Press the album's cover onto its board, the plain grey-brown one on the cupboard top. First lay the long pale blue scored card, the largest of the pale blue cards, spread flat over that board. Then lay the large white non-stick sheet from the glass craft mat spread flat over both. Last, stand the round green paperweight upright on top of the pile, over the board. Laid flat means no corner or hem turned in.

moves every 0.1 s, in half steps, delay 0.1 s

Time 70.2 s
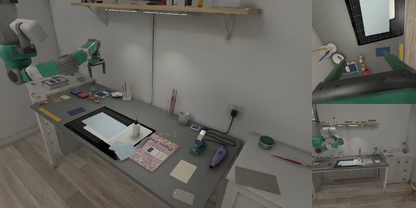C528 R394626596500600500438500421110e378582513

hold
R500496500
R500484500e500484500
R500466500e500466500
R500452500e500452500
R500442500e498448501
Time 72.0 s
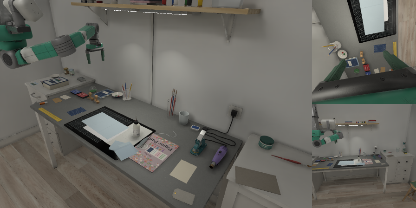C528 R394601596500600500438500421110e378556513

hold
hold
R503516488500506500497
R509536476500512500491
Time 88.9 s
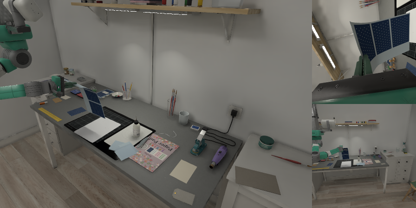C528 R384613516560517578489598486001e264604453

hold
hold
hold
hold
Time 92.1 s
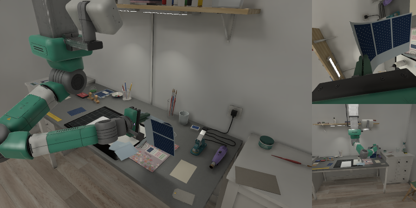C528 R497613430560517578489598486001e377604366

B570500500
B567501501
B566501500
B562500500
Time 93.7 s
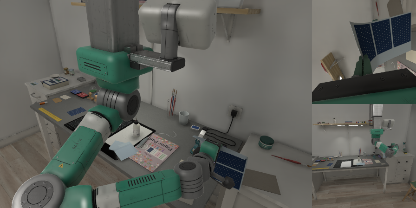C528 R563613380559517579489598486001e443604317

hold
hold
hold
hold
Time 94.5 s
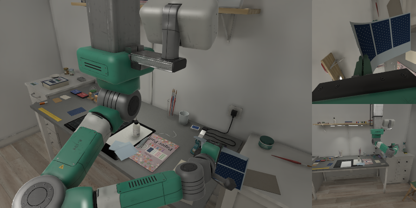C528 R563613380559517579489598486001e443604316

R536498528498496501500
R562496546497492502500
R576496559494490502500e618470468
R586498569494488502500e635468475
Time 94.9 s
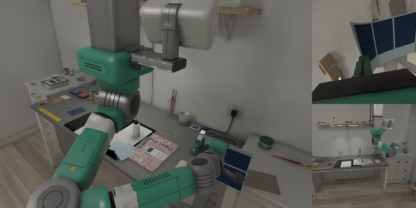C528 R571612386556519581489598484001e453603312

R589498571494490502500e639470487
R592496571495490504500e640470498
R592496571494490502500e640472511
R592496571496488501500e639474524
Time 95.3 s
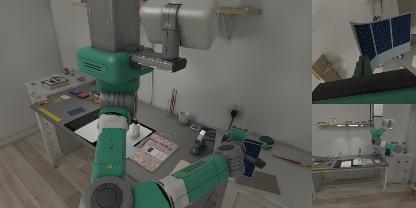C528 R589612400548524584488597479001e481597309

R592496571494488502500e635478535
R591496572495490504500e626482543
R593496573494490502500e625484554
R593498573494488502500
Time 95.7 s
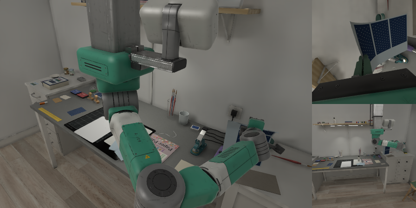C528 R607611413541527587489596475001e507593315

R593496573494488502500e611504572
R592498571494490502500e605510582
R590502568494490502500e596504586
R578520542494490502500
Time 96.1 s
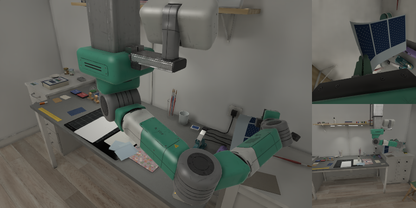C528 R626610428532531589490595470001e530593329

R558540512494492502500
R525558469
R496568441497500502500
R479572421494500502500e465528469
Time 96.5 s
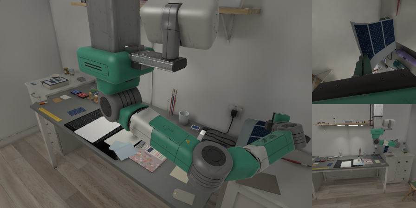C528 R635618428528534590490594467001e540597340

R476570421492500503500e463520467
R477568422490498503500e467518472
R477574422490498503500e468522477
R479578428491500502500e473526483
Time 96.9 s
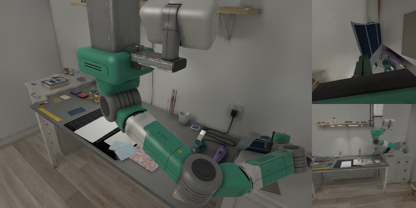C528 R630632412527540588489592462001e533602334

R482584436492500503500e474526489
R484590447491500504500
R486594453488500504500
R487592460488500504500
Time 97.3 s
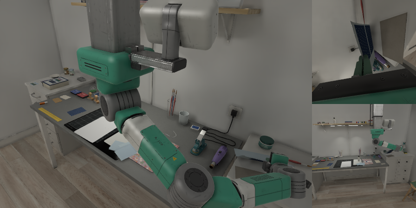C528 R627647401526544586487590458001e528608332

R491586467490500503500e497522510
R493578473490500503500
R493570478491500502500
R493566480492500503500
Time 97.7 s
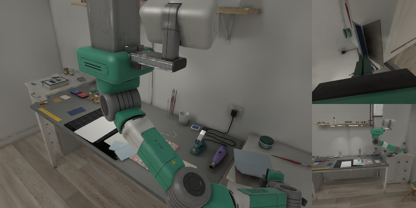C528 R625666393525551582485586451001e527613333

R494566482492500503500
R495560484492500503500
R496548488494500502500e506510511
R497528492
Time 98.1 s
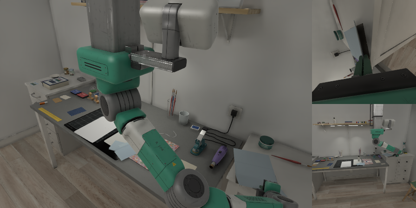C528 R624677390524554580484584448001e527618337

R500512497
hold
hold
hold
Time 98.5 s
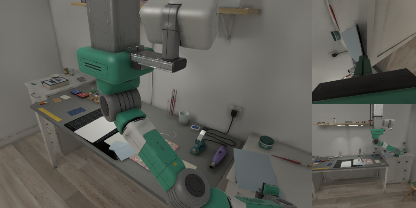C528 R623681389524556579484583447001e528619338

R499498498499502498512
R499498496
R493496480
R488494464
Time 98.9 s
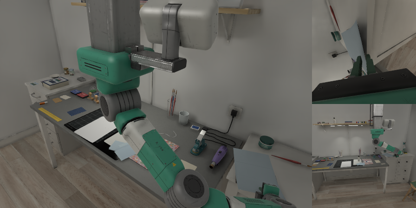C528 R623681389525556579484583446013e527618337

R482490446
R479490441500500500506
R459488458498506501500e452490456
R437488482498514501509e422490438
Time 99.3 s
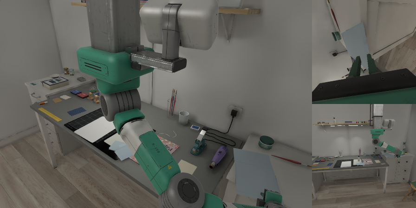C528 R619679379525556579484583446019e523618333

R411488501498520501500e392486428
R399486515498524501509e380482432
R391482521498524501500e378472439
R389482522500524500508e388462449
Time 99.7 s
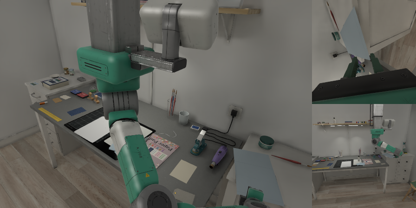C528 R602676379536558573475581448037e504615320

R393482520501524502500e401448456
R403486517500522503504
R423488514498518501500
R446490510500512500500
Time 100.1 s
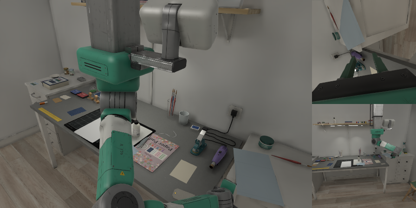C528 R582673383547559566466581452049e484605311

R472494506
R490498503
hold
hold
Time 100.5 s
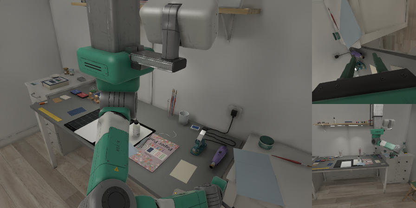C528 R577672384550559564465581453049e480599309

hold
B499500500
B495500500
B490500500
B484500500
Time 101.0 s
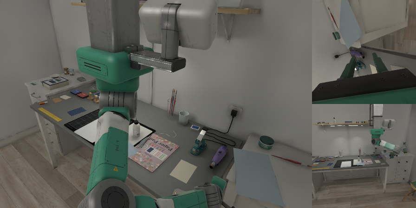C528 R576672384549559564465581453049e479599310

B478500500
B472500500
B467500500
B463500499
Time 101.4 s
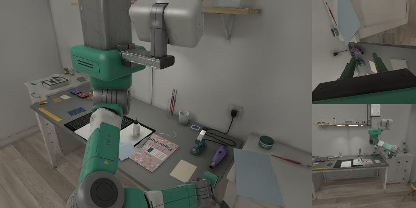C528 R568672391549559564465581453049e473599315

B458500499
B453499500
B449499500
B445500500
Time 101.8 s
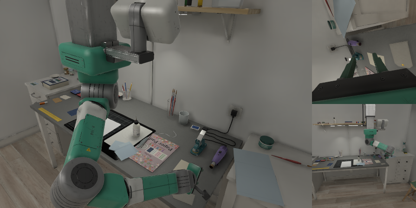C528 R553672402549559564465581453049e459599325

B441500499
B437499499
B435499499
R502500499 B431500500
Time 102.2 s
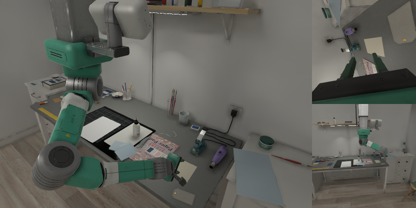C528 R534672416549559564464581453049e439599340

B429500500
B426499499
B424499499
B424499499
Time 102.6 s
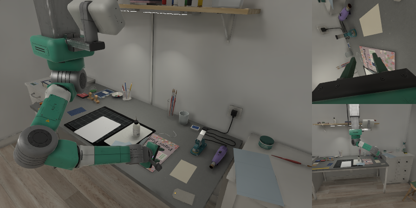C528 R510672435549559564464581453049e416599358

B423499500
B423499500
B421499500
B423499499
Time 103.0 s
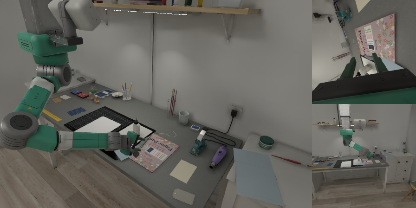C528 R488672452550559564464581453049e390599378

B423499499
B424499499
B425499499
B429499499
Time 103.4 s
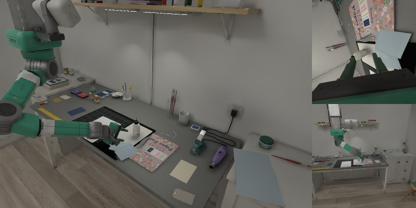C528 R459672473550559564464581453049e364599397

B431499500
B434499500
B435499500
B439499499
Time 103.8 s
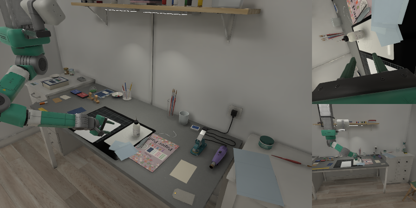C528 R436672491550559564464581454049e341599415

B443499499
B447499499
B451499500
B456499500
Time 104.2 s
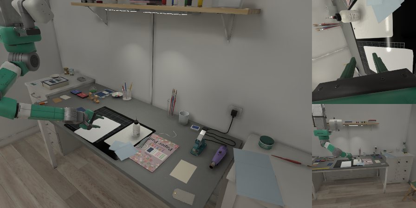C528 R417672505550559564464581454049e322599430

B461499500
B466499500
B471499500
B476500500
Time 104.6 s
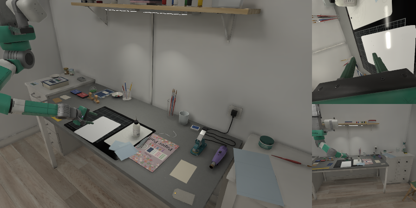C528 R406672513550559564464581454049e308599440

B482500500
B487500500
B493500500
hold
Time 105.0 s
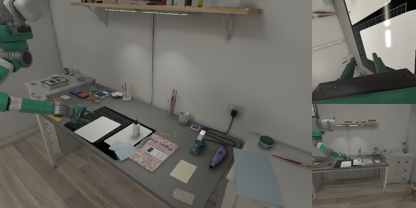C528 R399672519550559564464581454049e302599445

hold
hold
hold
hold
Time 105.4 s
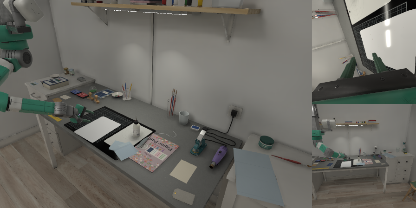C528 R399672519550559564464581454049e301599445

R504518512
R509538526
R515560541
R519572546500498500500
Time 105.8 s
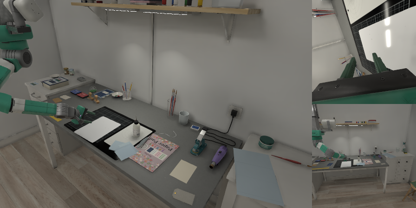C528 R400677522550559564464581454049e304601446

R518572544
R512564536e544538522
R507552520e527530517
R503542508e509532516
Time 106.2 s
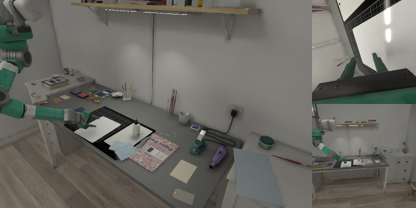C528 R403691530549558565465581453049e312611450

R501524502
R499510498
hold
hold
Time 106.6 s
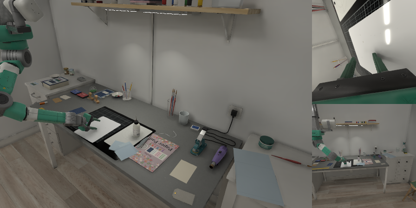C528 R404695530549558564465581453049e313616452

hold
hold
R500502500500500503500
R495502494
R489502481500500500500
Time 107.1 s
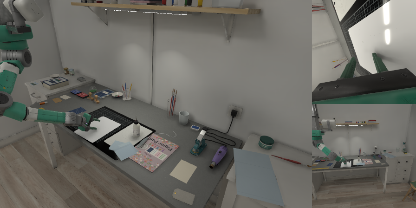C528 R403695530549559564464581453049e313615452

R476504468
R466504458
R463502450
R461504447
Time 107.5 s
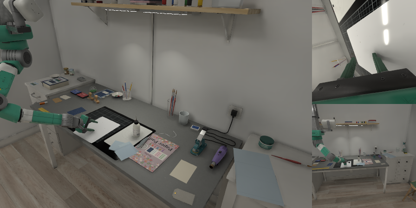C528 R400696525549559564464581453049e305618452

R466502453
R473502463
R482504479
R493504490
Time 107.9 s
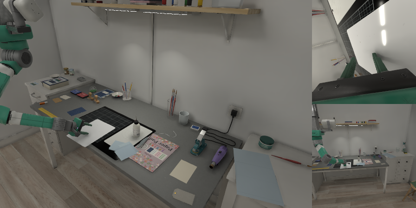C528 R393696516549559564464581453049e292620453

hold
hold
R495484494
R487466482
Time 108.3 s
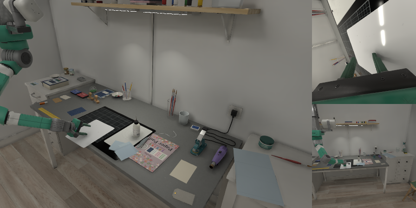C528 R392696514549559564464581453048e290620453

R472464459e462468489
R458476436
R444494417
R440508412
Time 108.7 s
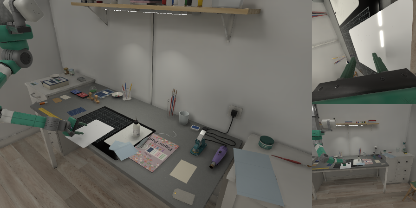C528 R387690507549559564464581453049e283615451

R445520419503500498500
R454524432509500496500e451534531
R471528454519498489500e468554541
R484530472526498481500e485574551
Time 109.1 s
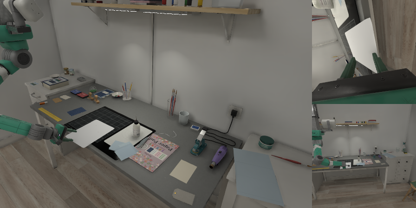C528 R375693491550557565465582455049e269620457

R493530488531500477500e499580556
R495530496529500479500
R501526502524500482500
R508524511518500487500
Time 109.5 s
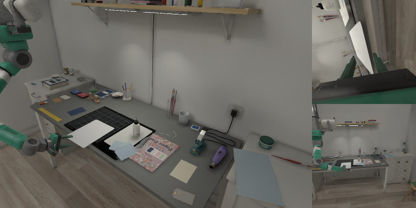C528 R373698487556536574478593472049e268634467

R518522524
R526520535
R529516539500500500500
R525512534
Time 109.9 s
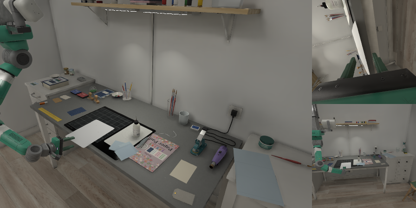C528 R376703491558526577484596479049e273641472

R515506521
hold
hold
hold
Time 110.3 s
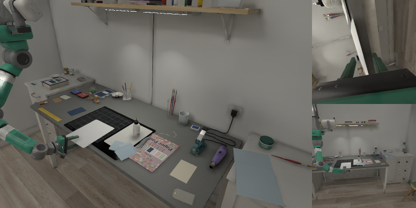C528 R379704496558526577484596479049e275644473

R500494500500502500478
R500490500500502500460e494492495
R499488498e494490492
R499488498
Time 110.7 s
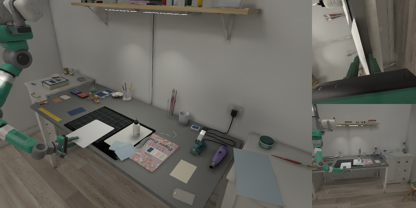C528 R379703496559526576484596479018e274643473

hold
R500496500
hold
R500500500500500500491
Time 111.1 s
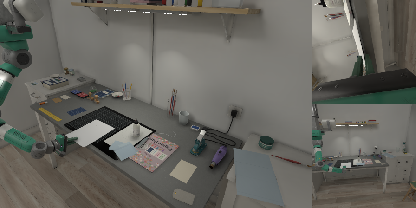C528 R379702496559526576484596479009e273642472

R500500500
hold
hold
R501490502
R502472503502500499500
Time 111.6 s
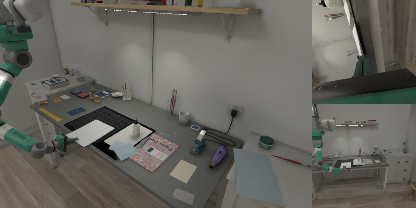C528 R379702496559526576484596479001e273642472

R502446503
R504422505503500498500e476470481
R505406506503500498500e473464477
R508396507505500496500e476462478
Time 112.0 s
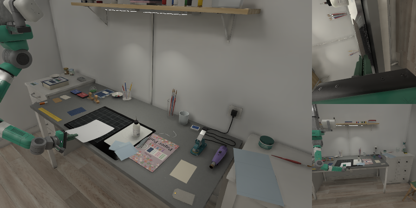C528 R380692497559526577484597480001e270638470

R510392513504500495500e479464478
R511390514504500495500e483464477
R513392518505500496500e487466480
R514392519506500495500e493466480
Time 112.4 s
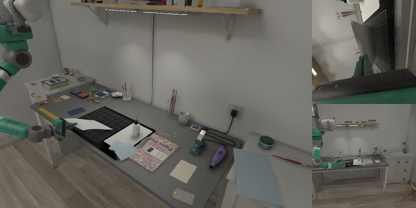C528 R382671499560523577486597482001e266630465

R514390519
R511390514505500496500
R508396511
R506402508503500498500e499462478
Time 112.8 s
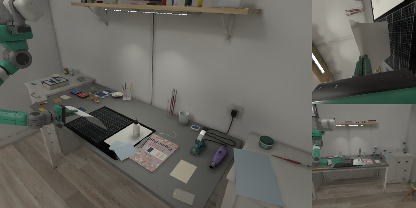C528 R384650502560520577488598484001e264623461

R505420506503500498500e500464480
R502440503
R502462503
R502482499
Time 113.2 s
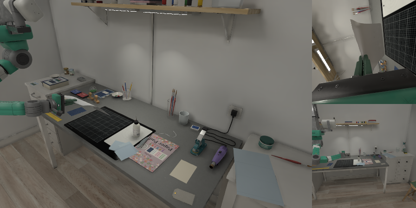C528 R385634504560519578488598486001e264615457

hold
R500500500
hold
hold
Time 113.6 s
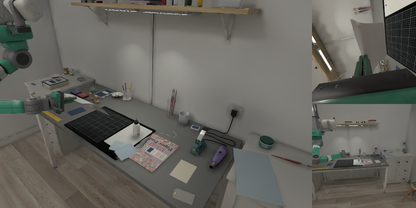C528 R385631504560518578489598486001e264615456

B501500500
B504500500
B509500500
B514500500
